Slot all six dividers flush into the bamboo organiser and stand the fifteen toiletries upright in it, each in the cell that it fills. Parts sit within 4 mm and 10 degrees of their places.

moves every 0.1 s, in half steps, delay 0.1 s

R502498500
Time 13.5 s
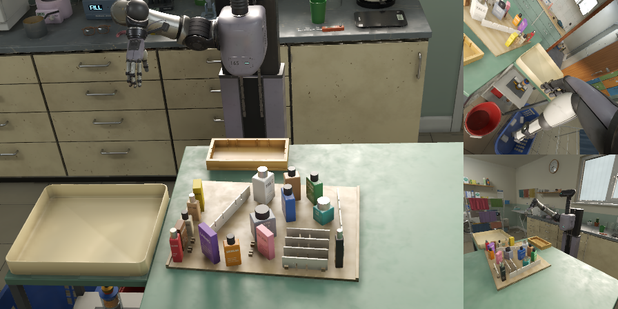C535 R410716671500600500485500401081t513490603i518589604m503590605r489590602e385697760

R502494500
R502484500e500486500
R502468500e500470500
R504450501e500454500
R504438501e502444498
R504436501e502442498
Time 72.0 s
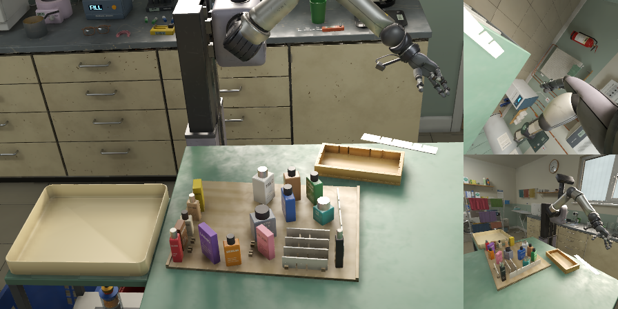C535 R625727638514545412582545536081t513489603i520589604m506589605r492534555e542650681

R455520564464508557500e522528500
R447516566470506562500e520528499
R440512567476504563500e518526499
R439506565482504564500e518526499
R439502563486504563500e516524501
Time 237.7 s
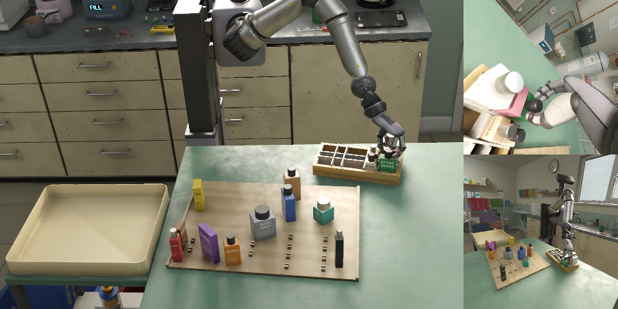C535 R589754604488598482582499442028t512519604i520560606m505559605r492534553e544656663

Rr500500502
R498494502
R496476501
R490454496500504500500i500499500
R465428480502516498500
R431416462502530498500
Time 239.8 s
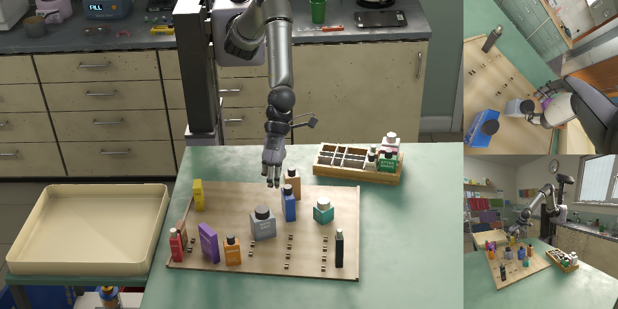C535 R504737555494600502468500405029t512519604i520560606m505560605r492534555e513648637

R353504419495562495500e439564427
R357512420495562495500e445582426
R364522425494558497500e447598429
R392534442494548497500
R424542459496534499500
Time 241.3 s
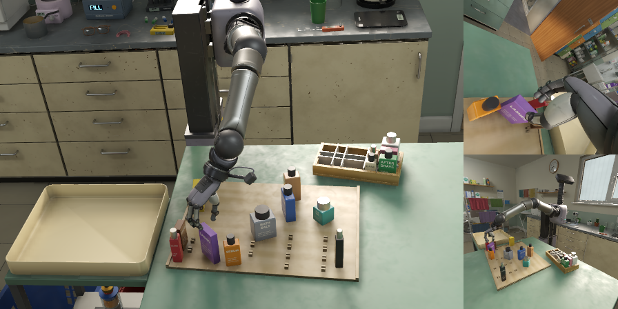C535 R463748532500600500419500441029t512519604i520560606m505560605r492534555e496674615

R500548502
hold
hold
R502500502
hold
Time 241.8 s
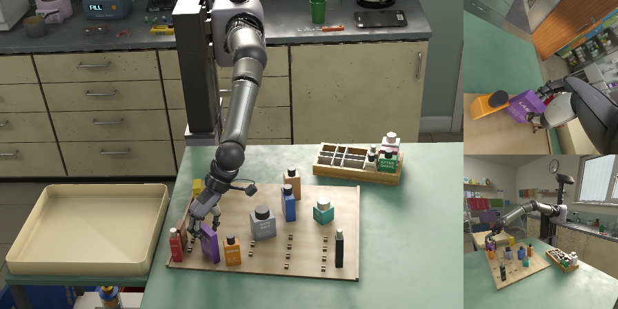C535 R463755532500600500419500441029t512519604i520560606m505560605r492534555e496679614

hold
Rt500504500i500495500m500495500
Rt500505500i500494500
Ri500494500m500494500
Rt500504500i500494500m500494500
Rt500504500i500494500m500494500
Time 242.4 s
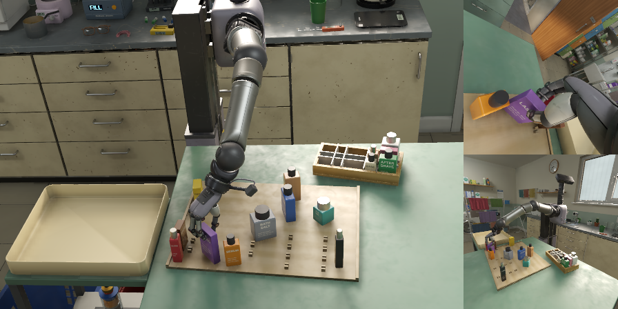C535 R463755532500600500419500441018t513523604i520554606m505554606r492534555e496680614

Rt500499500i500498499
Rt501504499i500497499m500498499r500500499
Rt501505499r500500498
Rt501507499i499497500m500498499r500500497
Ri499497499
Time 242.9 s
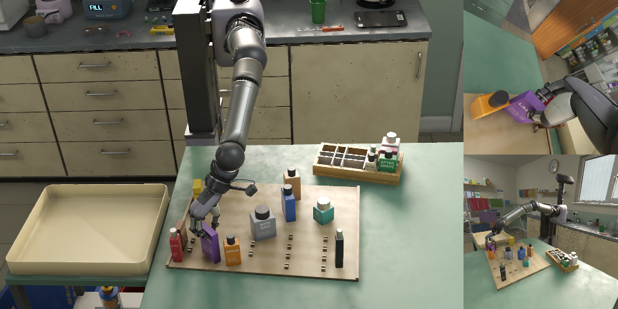C535 R463755532500600500419500441016t513523605i520551606m506552606r492534554e496680614

Rr500500498
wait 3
R502494502
R502476502
R502450502
R505412505
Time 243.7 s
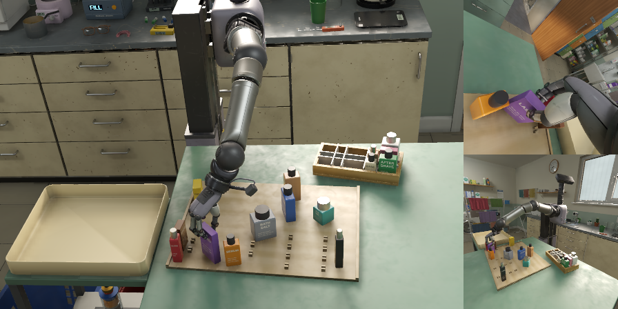C535 R463754532500600500419500441016t513523605i520551606m506552606r492534551e496679614

R510384512500498500500
R526368525500496500500
R544372540500492500500
R571398560500488502500
R592432580500484502500
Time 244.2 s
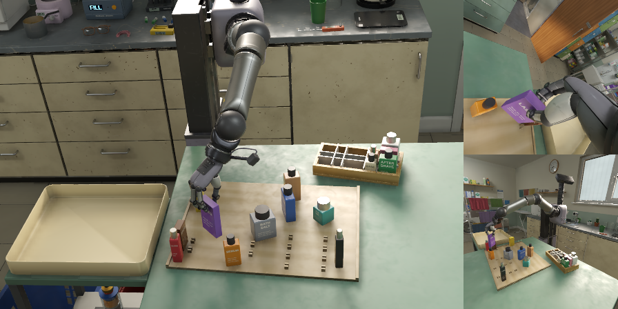C535 R467732534500600500420500440016t513523605i520551606m506552606r492534551e500664620

R612466595500480500500
R621486603502480500500
R625496605502478500500
R625498605502478500500
R625500605500478500500
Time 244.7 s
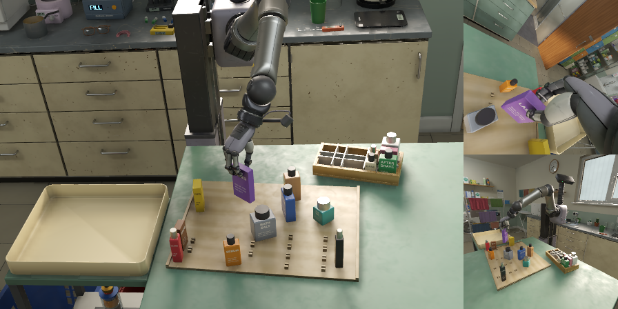C535 R489723553500600499429499429016t513523605i520551606m506552606r492534551e515648639

R625500605500480500500
R625500605502480498500
R625498605502478498500
R625498605502478500500
R625498605500478500500
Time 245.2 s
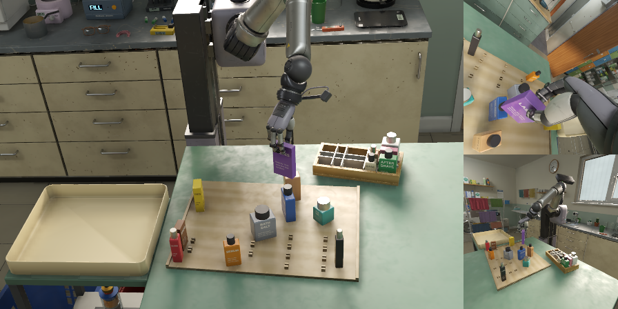C535 R516724575500600499441499419016t513523605i520551606m506552606r492534551e529642661

R624500607502478500500
R623500605502478498500
R621498603502478498500e508504586
R619500602500480498500e507508580
R616508598500480500500
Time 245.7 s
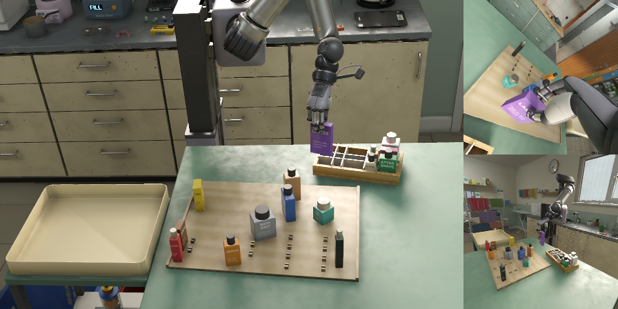C535 R543724598500600500455500410016t513523605i520551606m506552606r492534551e535643683

R609526593500482500500e513520555
R591560578502484500500e522526526
R569590560502488500500e533536507
R543598537e541542497
R521586520500496498500
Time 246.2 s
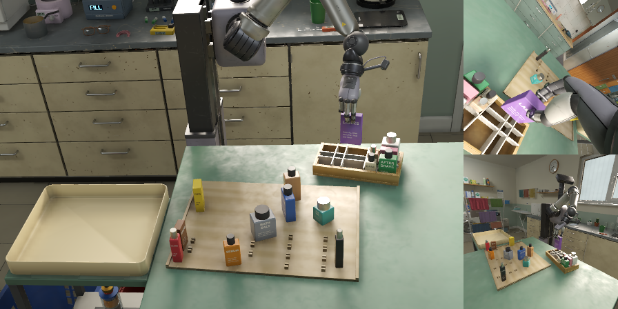C535 R565732616499600500467499406016t513523605i520551606m506552606r492534551e539648693

R507554509
hold
hold
hold
hold
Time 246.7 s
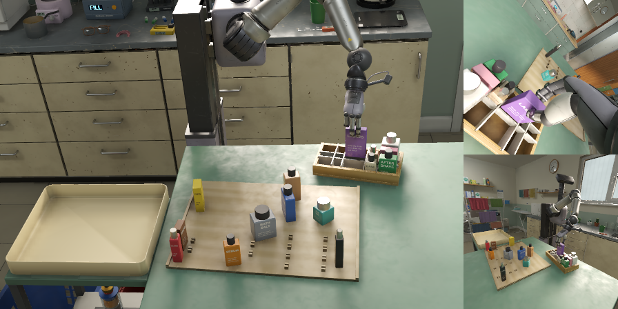C535 R567744618500600500469500405016t513523605i520551606m506552606r492534551e544654692

hold
R498500500502502500500
R498504498504502501500
R498510498504502501500
R498514498
R498520500
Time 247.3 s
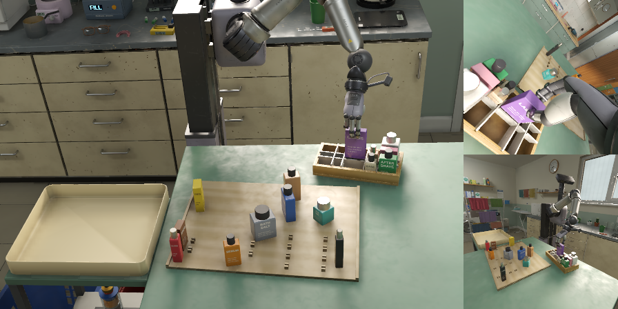C535 R567745618500600502468502405016t513523605i520551606m506552606r492534551e544654691

R500520502
R499514504
hold
hold
R498498502
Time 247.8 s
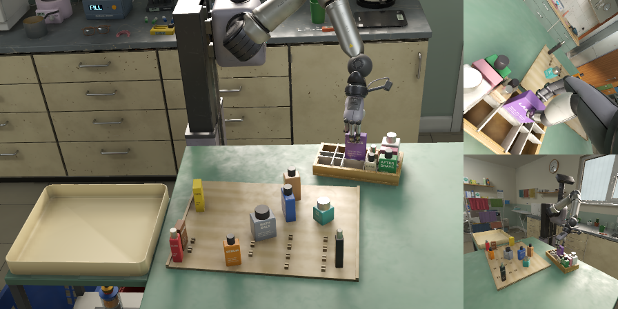C535 R567749618500600502468502405016t513523605i520551606m506552606r492534551e546656690

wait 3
R500512502
R500524502
R500534502
R500532502
R500522502
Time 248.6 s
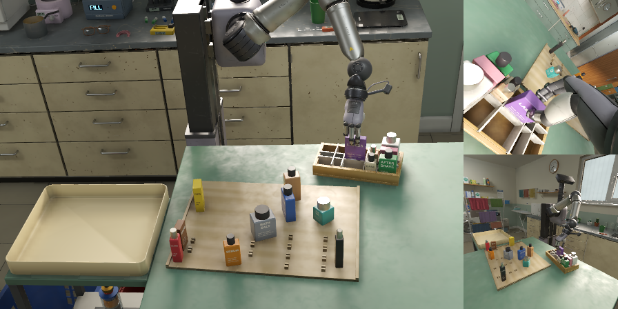C535 R567752617499600502468502405016t513523605i520551606m506552606r492534551e548658689

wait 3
Rt500503499i500499500m500499499
Rt499500500i500499500m500499500
Rt500498500i500501500m500502500
Rt500497500i500503500m500503500
Rt500496500i500504500m500504500
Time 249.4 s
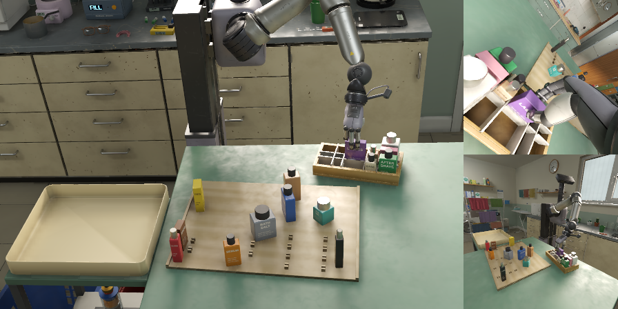C535 R567755617500600502468502405018t512522605i520552606m506552606r492534551e549660689

Rt500493500i500509500m500509500r500500501
Rt500488500i500515500m500514500r500500502
Rt500492500r500500503
hold
Rr500500502
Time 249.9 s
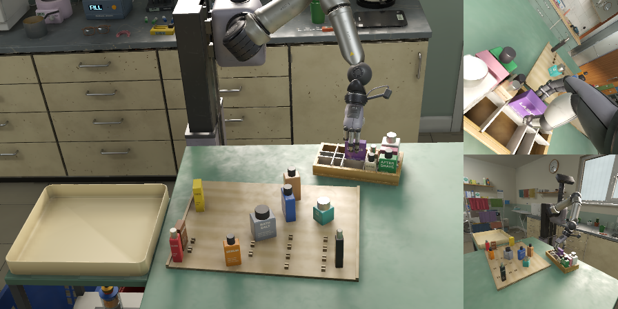C535 R567755617500600502468502405043t512511605i520567606m506567606r492534553e549660689

hold
hold
R498488502
R496470499500502500500
R480448485500508500500
R454434460500518500500
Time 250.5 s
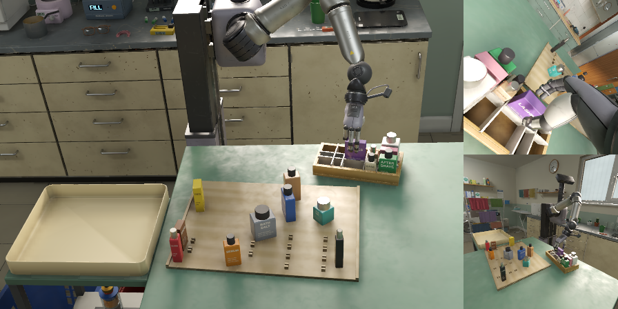C535 R567753617500600502468502405046t512510605i520569606m506569606r492534555e548659689

R426436433500528500500
R403450411500538500500
R391468399500542500500
R385482394498544502500
R386490392498544502500
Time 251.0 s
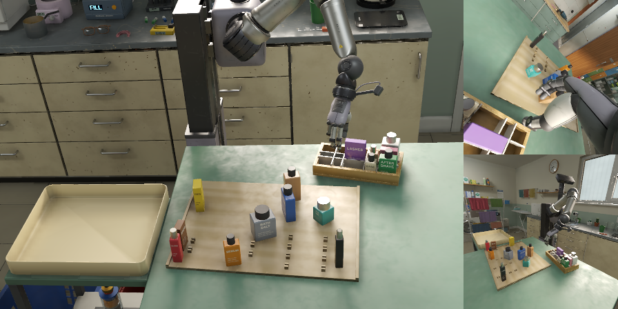C535 R552742603500600502449502414046t512510605i520569606m506569606r492534555e544652680

R386494392498546502500
R386496392498546500500e479518391
R383498394498546500500e472522388
R383500394498544502500e466530387
R383500394498544502500
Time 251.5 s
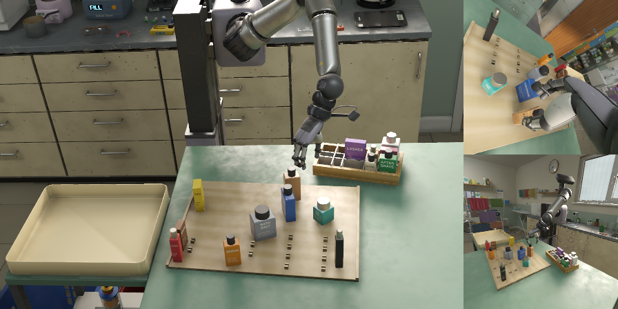C535 R528741579501600502423502436046t512510605i520569606m506569606r492534555e541655657

R385504394498544502500
R387508395498544502500
R399516409498538502500
R420524428498530502500
R449522455498520500500
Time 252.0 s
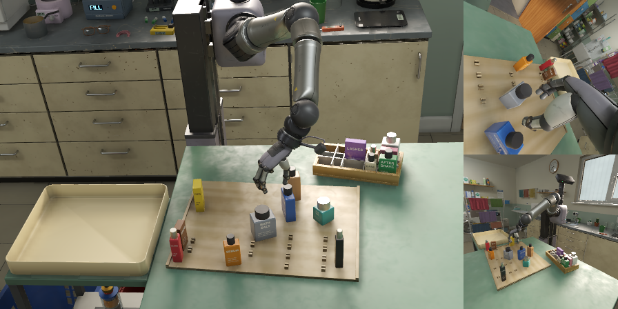C535 R504743556500600501407500464046t512510605i520569606m506569606r492534555e531665634

R473512477
R491504492498504500500
hold
hold
hold
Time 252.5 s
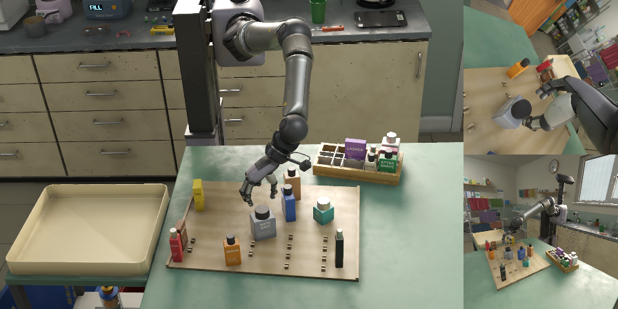C535 R497746550500600500404500472046t512510605i520569606m506569606r492534555e526671627

R500520502
R500542502
R500556502
R500556502
R502538502
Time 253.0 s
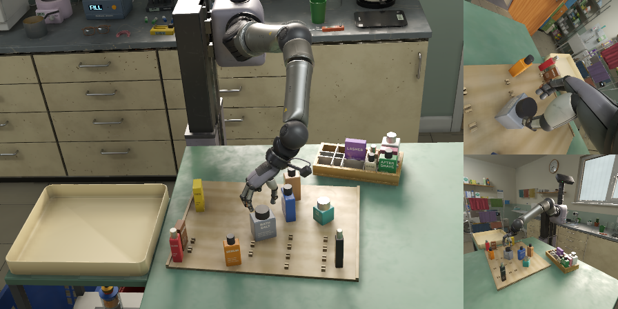C535 R497751550500600500404500472046t512510605i520569606m506569606r492534555e526675626

R499518504
hold
hold
hold
hold
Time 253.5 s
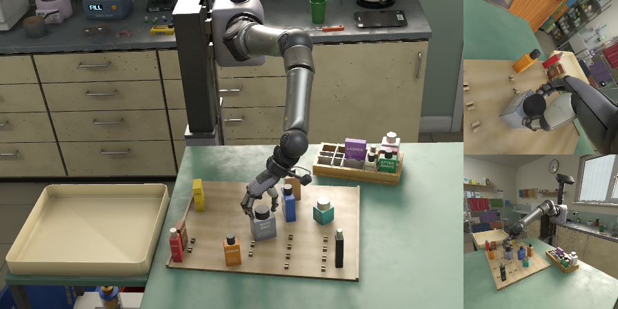C535 R498757550500600500404500472046t512510605i520569606m506569606r492534555e526678625

Rt500505500i500495500m500494500
hold
Rt500505500i500495500m500494500
Rt500504500i500494500m500494500
Rt500505500i500493500m500494500
Rt500500499i500493499m500499499
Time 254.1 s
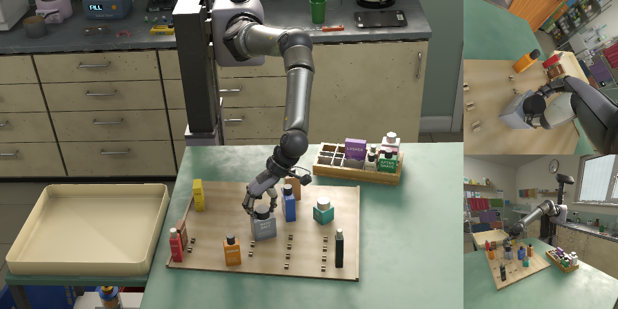C535 R497756550500600500404500472034t512515605i520562606m506561606r492534555e526678625

Rt501505499i500498499m499498499
Rt501507499m499497499r500500498
hold
Rr500500497
Ri499497499
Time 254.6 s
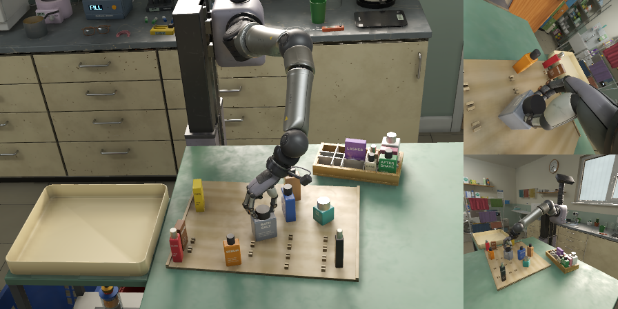C535 R498757550500600500404500472033t513515605i520561605m505561606r492534554e526678625

hold
hold
hold
R500486502
R500464502
R500436502t499505499i500497500r500501499
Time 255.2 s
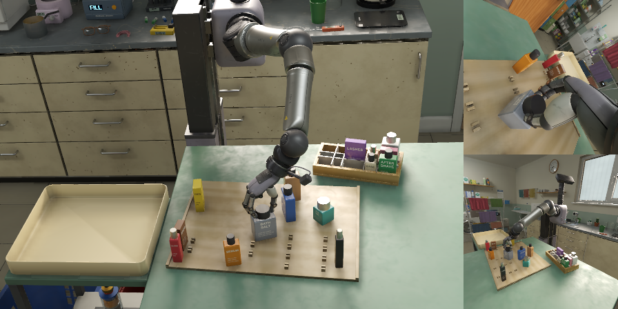C535 R498756550500600500404500472033t513515605i520561605m505561606r492534552e526677625

R501414504
R501402504
R499398504
R500396502
R502396502
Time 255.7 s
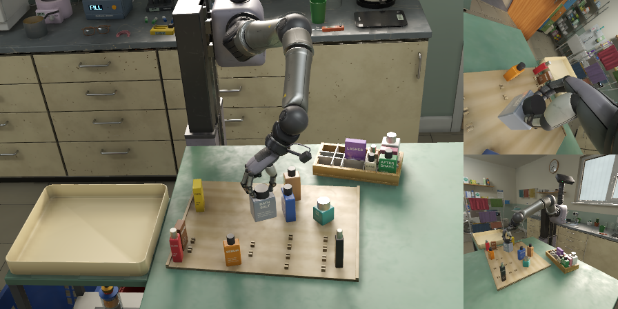C535 R498738550500600500404500472033t512515604i520561605m505561606r492535551e526668629

R508400511500502502500
R520408526500506502500e501460531
R541430547500510502500
R564456569500516500500
R585480591500520500500
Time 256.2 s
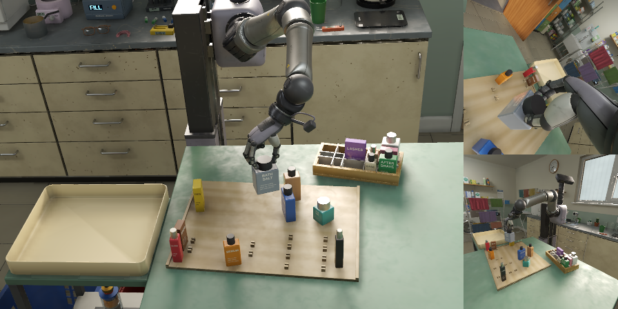C535 R502719555500600500403500476033t512515604i520561605m505561606r492535551e526659635

R600494607500524500500
R611498617500526500500
R614498622500526500500
R614498624500528500500
R614500624502528498500
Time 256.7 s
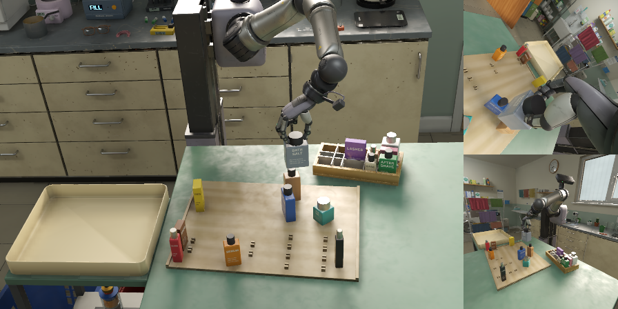C535 R524718578499600499400499493033t512515604i520561605m505561606r492535551e539656652

R614500624502528498500
R616500624502528498500
R614498624500528500500
R614498624500526500500
R607498615502524500500
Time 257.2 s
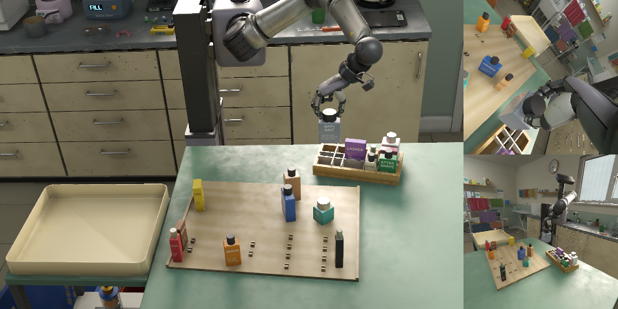C535 R548718603499600499401500514033t512515604i520561605m505561606r492535551e547658670

R595498603502522498500
R579506586502520498500
R567518574500518498500
R551542559500514498500
R534566540
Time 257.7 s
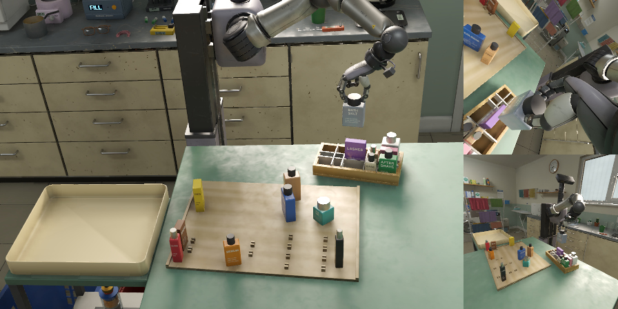C535 R567720623499600499404500528033t512515604i520560605m505561606r492535551e551663680

R519588521
R507602509500502500500
R499600504
R497584504
R498558502
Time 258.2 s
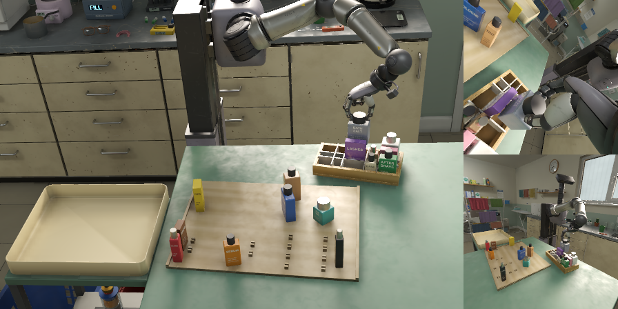C535 R571740627499600500405500531033t512515604i520560605m505561606r492535551e555671680

hold
R498508502
hold
R497498504
hold
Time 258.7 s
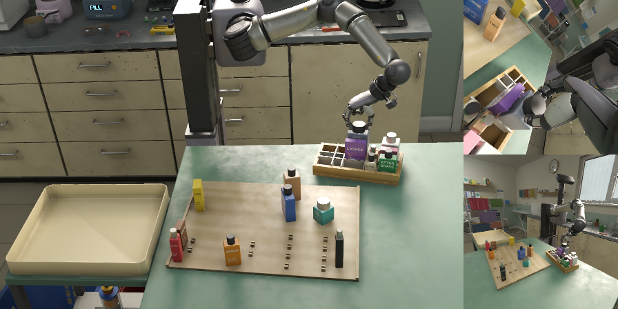C535 R571745627500600500405500531033t512515604i520560605m505561606r492535551e556675679

hold
R498500502502498498500
R496502501504498499500
R496508501
R496512501
R498518502
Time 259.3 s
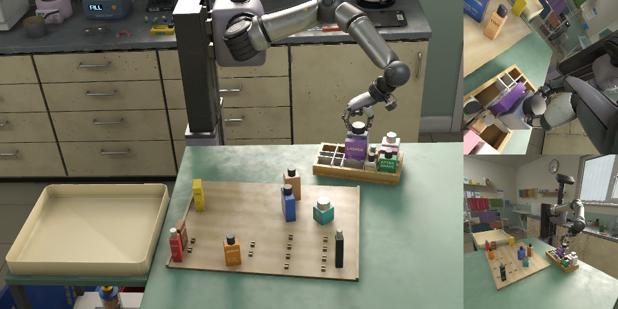C535 R570747627500600502405500530033t512515604i520560605m505561606r492535551e556675679

R497520504
R497514504
hold
hold
hold
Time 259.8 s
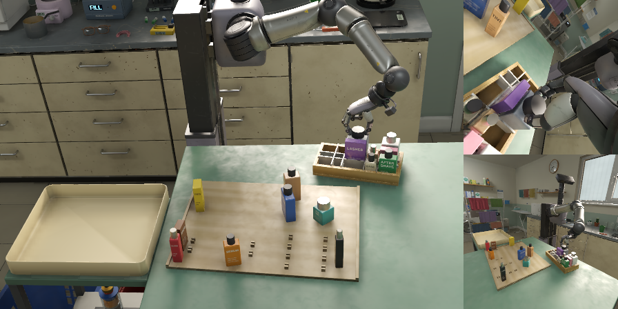C535 R570750627500600502405500530033t512515604i520560605m505561606r492535551e557677678

hold
hold
hold
Rt501506500m501497499
R497496504
hold
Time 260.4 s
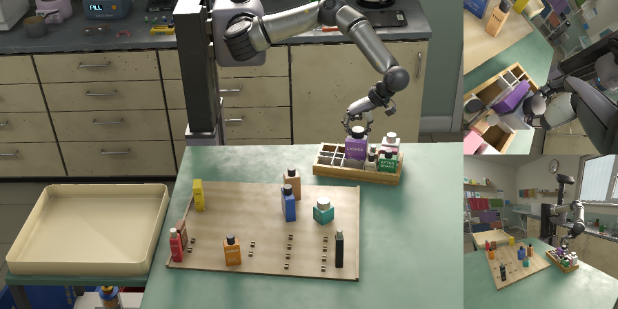C535 R570750627500600502405500530033t512515604i520560605m505561606r492535551e557677678

hold
hold
R498508502
R498522502500500498500
R498530502
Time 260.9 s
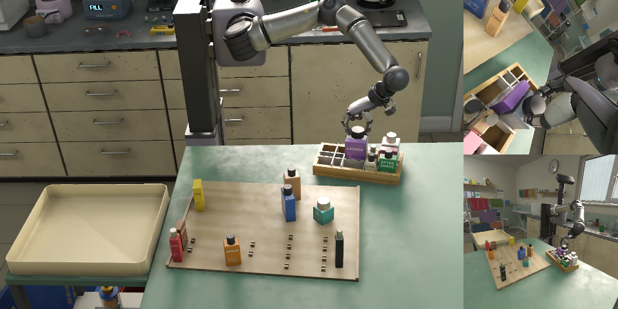C535 R570750627500600502405500530033t512515605i520561605m506560606r492535551e557677678

R497530504
R497520504500500498500
hold
hold
hold
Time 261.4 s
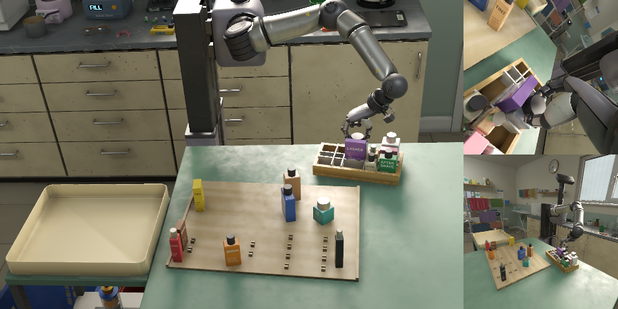C535 R570756627501600502405501530033t512515605i520560605m506560606r492535551e558679677

hold
Rt501504499i499498499m500498499
Rt500501500i500499500m500499500
Rt500499500i500501500m500501500
R500498502t500498500i500502500m500502500
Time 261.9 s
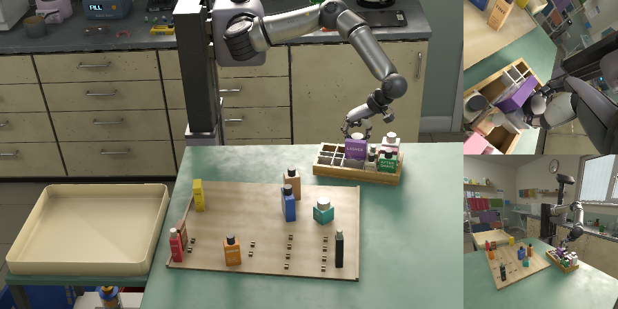C535 R570756627501600502405501530034t512514605i520561605m506561606r492535551e558679677

Rt500497500i500504500m500504500
Rt500496500i500505500m500504500
Ri500505500m500506500r500499502
Rt500499500r500499503
Rm499502500r500499503
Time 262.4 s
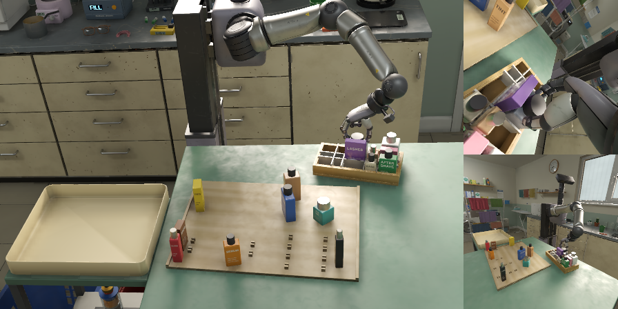C535 R570756627501600502405501530045t512510605i520567605m506567606r492534552e558679677

Rr500500502
R498496502r500500502
R498480502r500500501
R498460502
R499430504
R499406504
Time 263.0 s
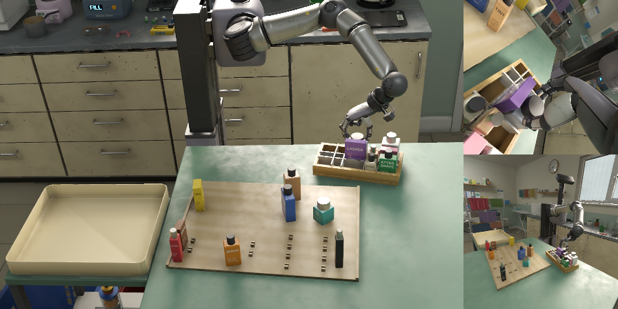C535 R570754627501600502405501530045t512510605i520568605m505568606r492534555e557678678

R499392504
R498392502
R498410502
R498434502
R498462502
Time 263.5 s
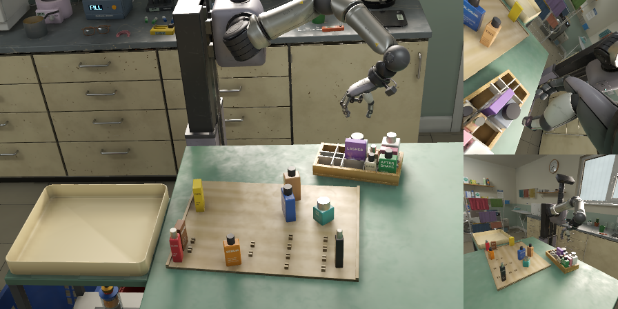C535 R570733627502600502405501530045t512510605i520568605m505568606r492534555e553667680

R500482502
hold
hold
hold
R498498502
R491494492
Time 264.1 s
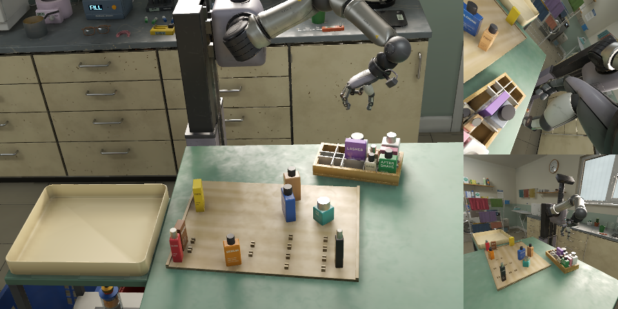C535 R570729627501600502405501530045t512510605i520568605m505568606r492534555e553665680

R473484467496506499500
R446472431492510499500e481472452
R413464397490516498500e466456424
R381464373492520501500e448446398
R353474367494520501500e431444386
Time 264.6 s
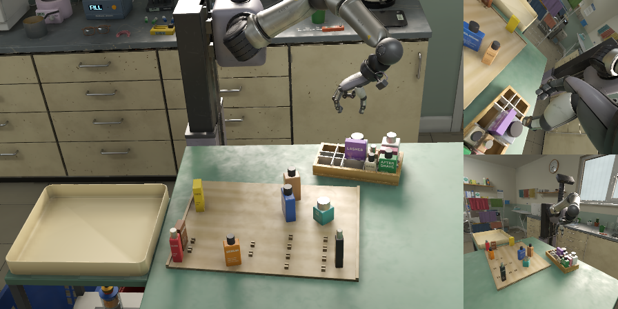C535 R560724614502600498407502536045t512510605i520568605m505568606r492534555e550662674

R338490374498518502500e416450381
R337510395500514502500e409462386
R349526419504510503500e411476398
R375534443506506503500e422488416
R412532466e443496440
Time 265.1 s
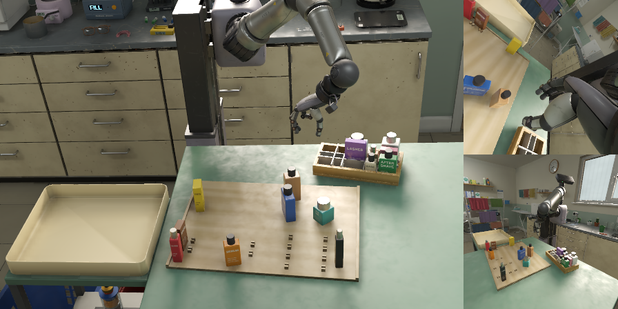C535 R528725590501600498412501547045t512510605i520568605m505568606r492534555e533652649

R450522482e465500464
hold
R494502501500500500500
hold
hold
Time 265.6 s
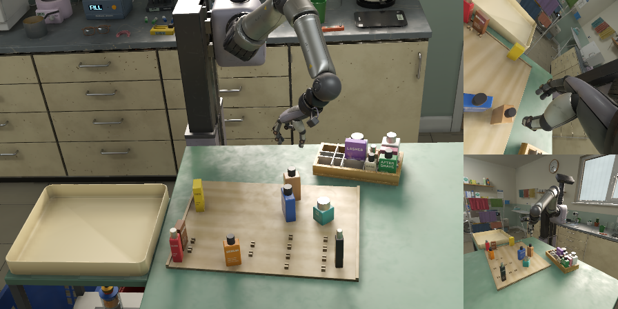C535 R519729586500600500412500548045t512510605i520568605m505568606r492534555e525651642

hold
R502512502t500505500i500495500m500495500
R502528502
R502548502i500495500m500494500
R500560502500500502500t500505500i500496500
R500558502t501509498i499496499m500495498
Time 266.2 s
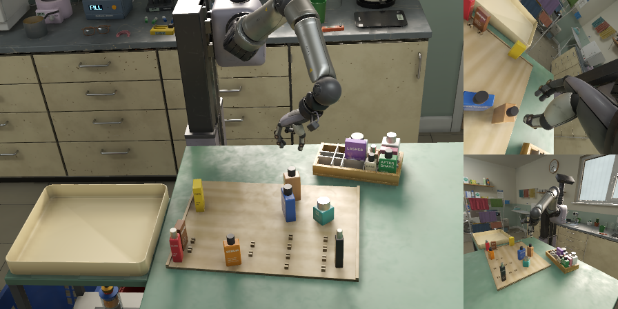C535 R519733586500600500412500548036t512514605i520563605m505563606r492534555e526653640

R500546502t500503500i500499500m500499500
R499526504
hold
Rt500499500
hold
